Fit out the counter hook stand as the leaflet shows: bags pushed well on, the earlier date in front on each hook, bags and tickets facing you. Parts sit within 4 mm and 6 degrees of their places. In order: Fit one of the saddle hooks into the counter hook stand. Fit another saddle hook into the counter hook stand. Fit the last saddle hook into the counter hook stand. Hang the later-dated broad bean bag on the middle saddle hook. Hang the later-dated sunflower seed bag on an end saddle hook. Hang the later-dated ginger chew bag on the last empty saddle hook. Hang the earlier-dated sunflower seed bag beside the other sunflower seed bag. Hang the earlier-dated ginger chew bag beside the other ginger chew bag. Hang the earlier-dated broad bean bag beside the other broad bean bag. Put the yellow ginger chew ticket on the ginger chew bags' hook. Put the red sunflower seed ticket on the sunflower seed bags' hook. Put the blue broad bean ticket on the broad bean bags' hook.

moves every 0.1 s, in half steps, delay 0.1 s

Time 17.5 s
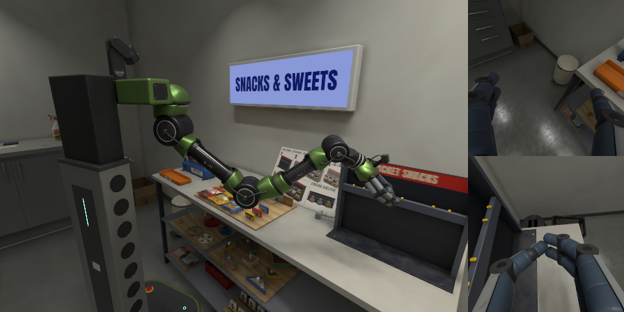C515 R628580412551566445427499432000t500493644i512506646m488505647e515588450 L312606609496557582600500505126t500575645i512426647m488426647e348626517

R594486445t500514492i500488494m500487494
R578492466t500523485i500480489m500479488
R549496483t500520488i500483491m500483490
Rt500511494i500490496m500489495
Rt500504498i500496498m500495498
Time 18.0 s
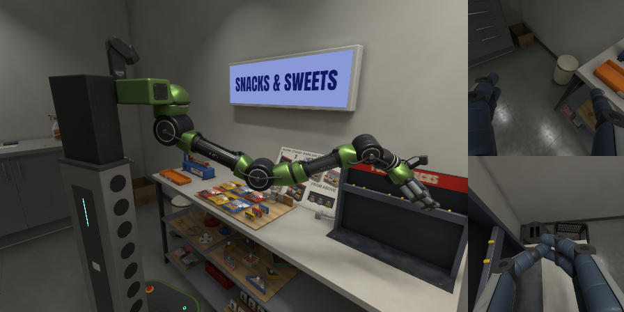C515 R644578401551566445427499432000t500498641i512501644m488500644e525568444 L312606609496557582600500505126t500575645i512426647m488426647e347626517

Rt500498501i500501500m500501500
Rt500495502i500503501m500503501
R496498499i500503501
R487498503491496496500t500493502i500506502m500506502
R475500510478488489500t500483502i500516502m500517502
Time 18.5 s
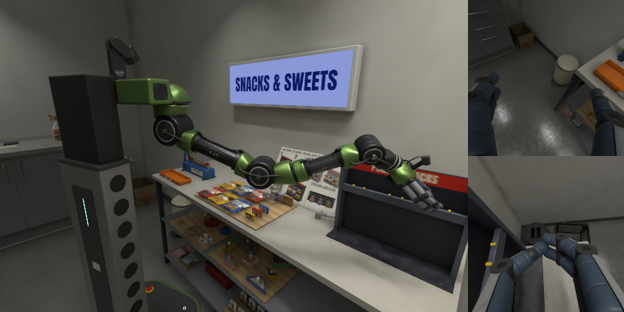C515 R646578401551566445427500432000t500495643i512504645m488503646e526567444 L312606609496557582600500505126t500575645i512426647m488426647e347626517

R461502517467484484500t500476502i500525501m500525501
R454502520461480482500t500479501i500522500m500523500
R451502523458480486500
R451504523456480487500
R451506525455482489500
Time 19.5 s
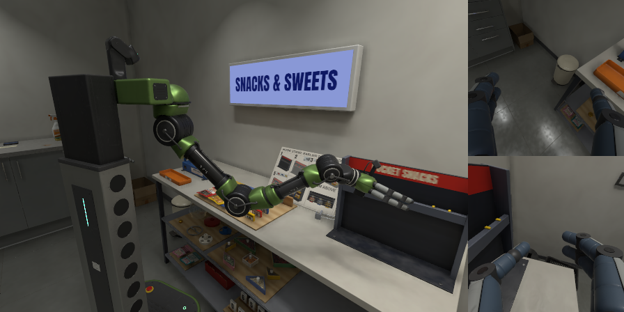C515 R630579409574524437444470423046t500468645i512531647m488531646e505600452 L312606609495557582600500505126t500575645i512426647m488426647e347626517

R447512532453482499500
R447512532455482499500
R448514535455482499500
R448514535454482501500
R448516537452482501500
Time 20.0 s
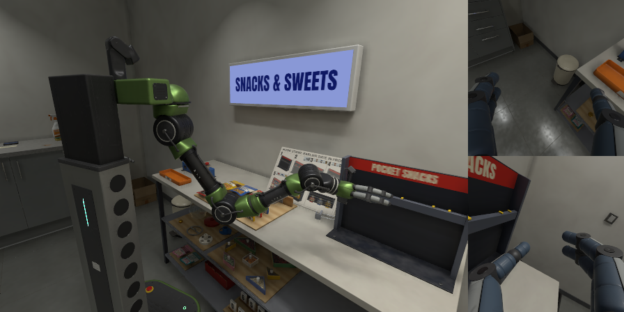C515 R620581416582503443453446430046t500468645i512531647m488531646e492610456 L312606609495557582600500505126t500575645i512426647m488426647e348626517

R448516537452482501500
R450516537454482501500
R452516538454482503500
R452518538454482503500
R453518540454482503500
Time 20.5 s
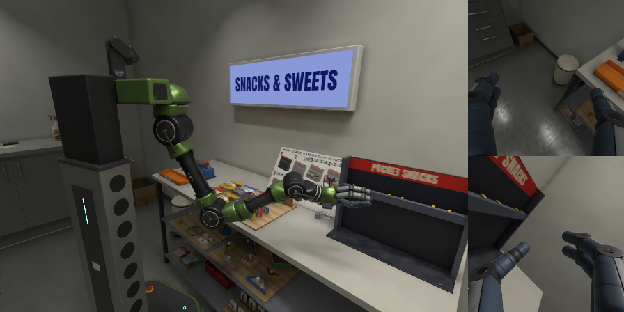C515 R610585424589487455462425446046t500468645i512531647m488531646e480618460 L312606609495557582600500505126t500575645i512426647m488426647e348626517

R453520540454480503500
R455520541454480503500
R455520541455480506500
R457520541455482506500
R459522542455480506500
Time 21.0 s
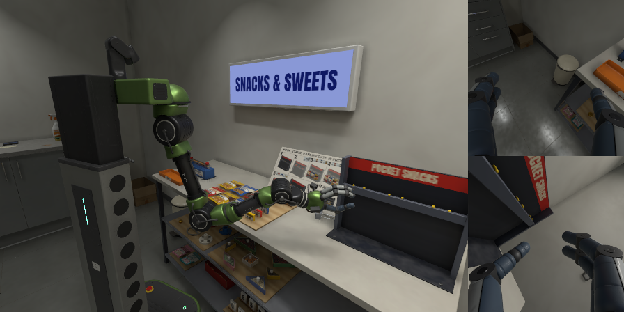C515 R601589433594478474470410469046t500468645i512531647m488531646e468622463 L312606609496557582600500505126t500575645i512426647m488426647e348626517

R463522542454480503500
R463524541454480503500
R465522541456480504500
R467522541456478504500
R469522544456478504500
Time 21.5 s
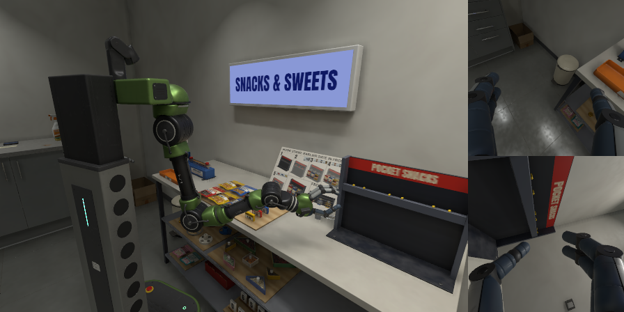C515 R593594442597476495476403496046t500468645i512531647m488531646e459624465 L312606609496557582600500505126t500575645i512426647m488426647e348626517

R471524542456478504500
R473524543456478504500
R476522541456476504500
R477522542456476504500
R479522542456476504500
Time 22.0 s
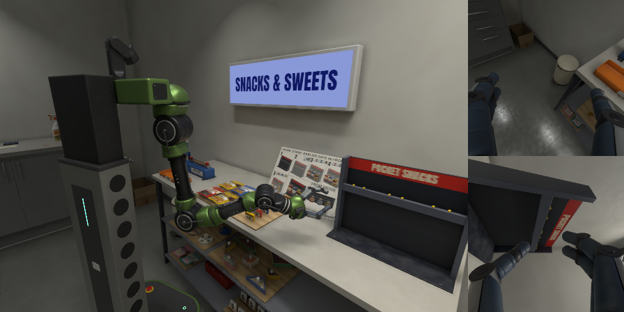C515 R588599452597481517477405523046t500468645i512531647m488531646e453625467 L312606609496557582600500505126t500575645i512426647m488426647e348626517

R481524543456476504500
R483524543456476502500
R488524542458474502500
R490522541458474502500
R493522539459474500500
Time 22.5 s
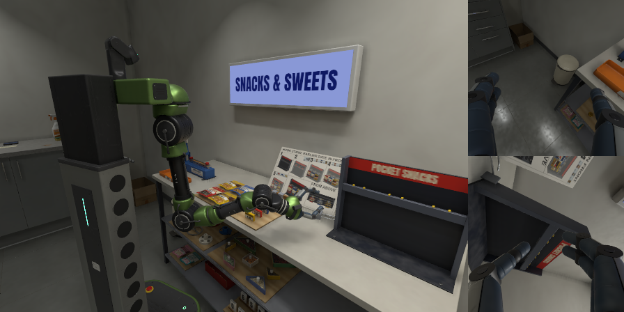C515 R584604461592492538473416547046t500468645i512531647m488531646e450626468 L311606609496557582600500505126t500575645i512426647m488426647e348626517

R494522540457474500500
R496522540457474500500
R499520539457472500500
R503520540459472500500
R505520538459472498500
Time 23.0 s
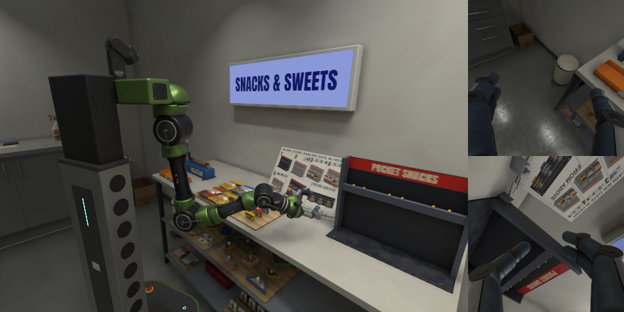C515 R583609470583506555463433564046t500468645i512531647m488531646e452625468 L311606609496557582600500505126t500575645i512426647m488426647e348626517

R508520537459472498500
R509520537459472498500
R511520538459472498500
R514520536459472498500
R516518537460472496500
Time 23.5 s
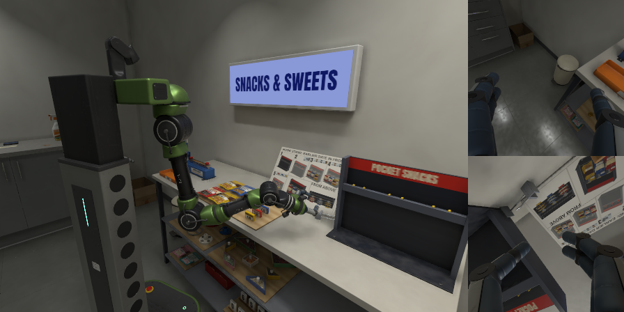C515 R585614479571524566448454572046t500468645i512531647m488531646e457625467 L312606609496557582600500505126t500575645i512426647m488426647e348626517

R520518536460470496500
R523516534460470496500
R524518535460470496500
R527516533462470497500
R531516534462470497500
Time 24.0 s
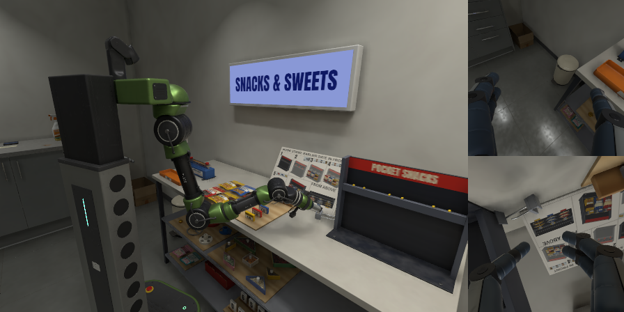C515 R589618486557542570432476570046t500468645i512531647m488531646e465623467 L312606609496557582600500505126t500575645i512426647m488426647e348626517

R533516533462470497500
R536516531460470496500
R538514532461470499500
R529510524469478499500
R517504514482486500500
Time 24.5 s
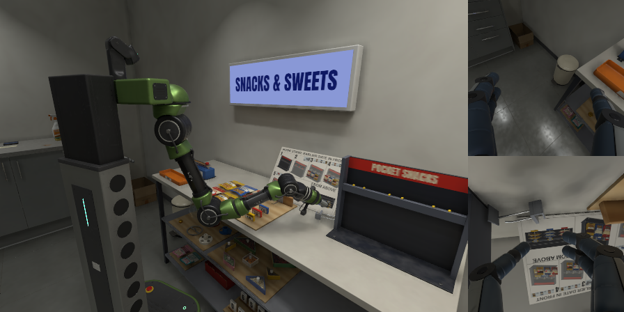C515 R596623493543560567418495557046t500468645i512531647m488531646e477619469 L312606609496557582600500505126t500575645i512426647m488426647e348626517

hold
hold
hold
hold
hold
R502522500500500498500
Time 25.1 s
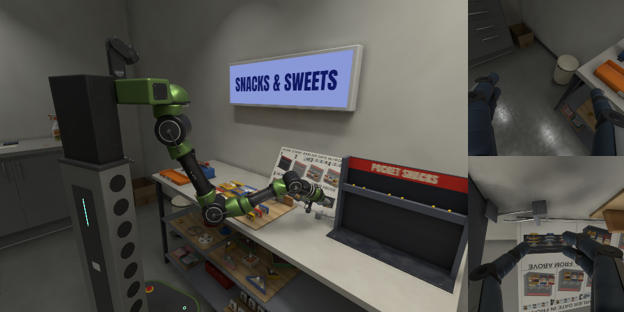C515 R598624495539566564415500552046t500468645i512531647m488531646e480618469 L312606609496557582600500505126t500575645i512426647m488426647e348626517

R505544503499502496500
R509562504
R511566507499502496500
R512558509499500496500
R513550515
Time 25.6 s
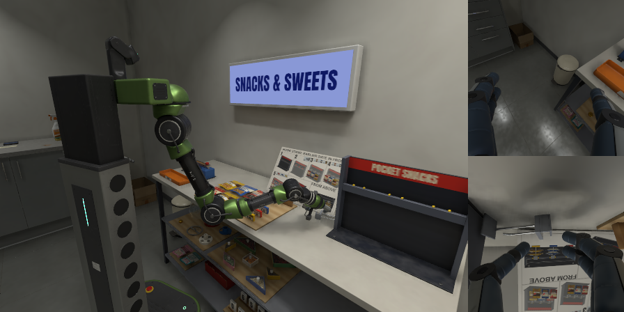C515 R600633496541565564415502553046t500468645i512531647m488531646e478619470 L312606609496557582600500505126t500575645i512426647m488426647e348626517

R514538520
R513530522
R511518515
hold
hold
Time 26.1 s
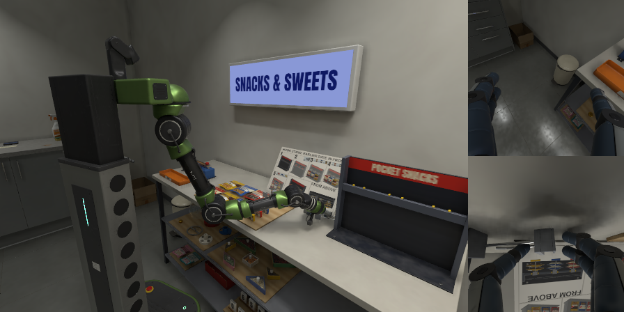C515 R603640500542565564415503553046t500468645i512531647m488531646e479618471 L312606609496557582600500505126t500575645i512426647m488426647e348626517

Ri500499500
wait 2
Rt500505500i500495500m500496500
hold
Rt500505500m500496500
Rt500505500i500495500m500496500
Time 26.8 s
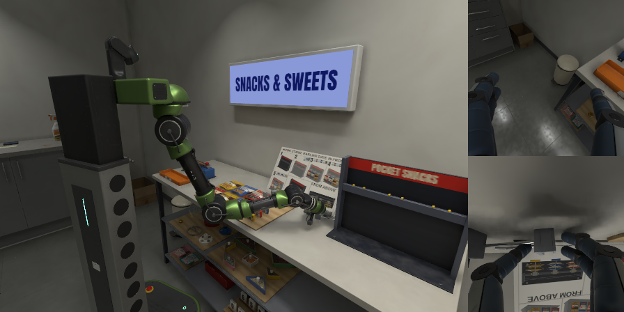C515 R603640500542565564415503553040t500471645i512529646m488528646e480618471 L311606609496557582600500505126t500575645i512426647m488426647e348626517

Rt500505500m500496500
Rt500505500i500495500m500496500
Rt500505500m500496500
Rt500505500i500495500m500496500
Rt500505500m500496500
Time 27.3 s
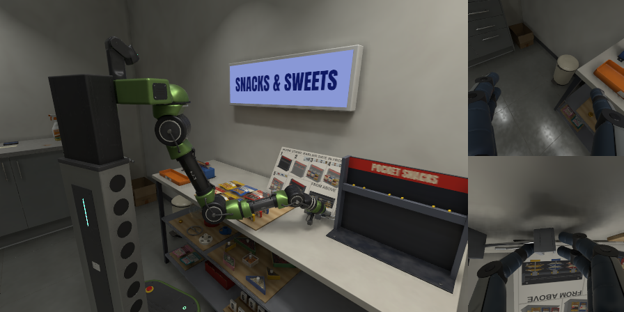C515 R603640500542565564415503553028t500479645i512526646m488523646e480618471 L311606609496557582600500505126t500575645i512426647m488426647e348626517

Rt500500501i500495500m500496500
Rt500499500i500495500m500501500
Ri500495500
Ri500495500
Rt500501500i500499500
Rt500507498i500496499m500495499
Rt500513495i500492497m500491497
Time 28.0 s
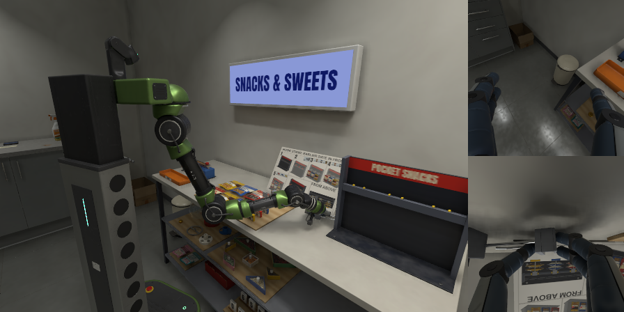C515 R603640500542565564415503553025t500480646i512521647m488522646e480618471 L311606609496557582600500505126t500575645i512426647m488426647e348626517

Rt500516494i500488496m500488497
Rm500489497
Rt500513495i500487496
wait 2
R489488495
R479474493498500500500
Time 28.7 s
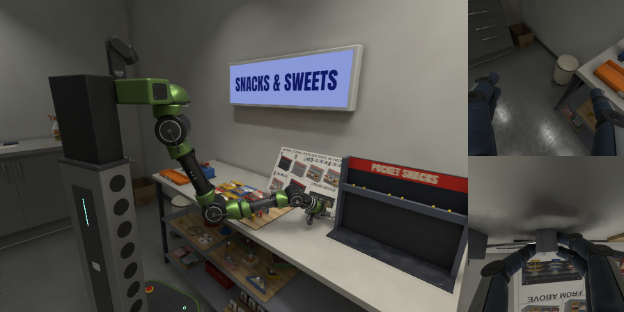C515 R603641500542565564415503553020t500483645i512521646m488520646e480618471 L311606609496557582600500505126t500575645i512426647m488426647e348626517

R465460490496500501500t500510496i500489497m500491497
R454452487491502502500t500508497i500491498m500493498
R448454483482502508500
R447460481470504511500t500509497i500491497
R451466482463506518500t500511496i500490496m500491497
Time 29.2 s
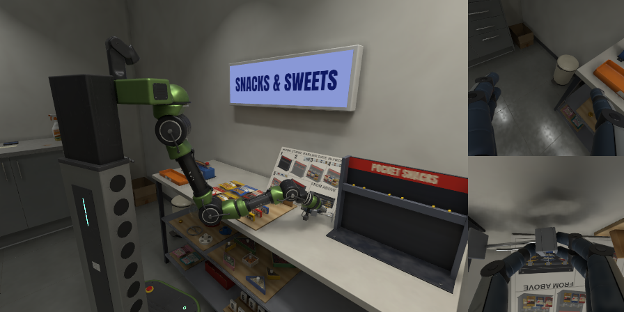C515 R596634498541569560416504553020t500483645i512521646m488520646e475620471 L312606609496557582600500505126t500575645i512426647m488426647e348626517

R453474480460508521500t500512495i500488496m500490497
R457478481461512524500t500513495
R459482482463514526500
R463486485464516528500
R466490486466518531500
